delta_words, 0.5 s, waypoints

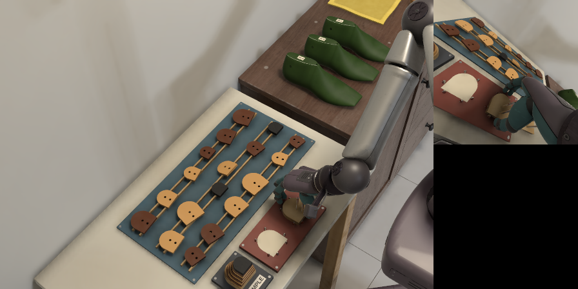R 116 1182 740, -1 100 0, -77 -1 63, 63, tips 15 8 124, 24 85 125, 6 86 125, -10 43 56, -22 42 51. Base. Camera 1211, -5 78 62, 100 6 0

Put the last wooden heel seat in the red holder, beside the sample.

R right 54 up 57 away 81 ccw 4 open 4t500497500i500502500m500502500r500498508l500498507
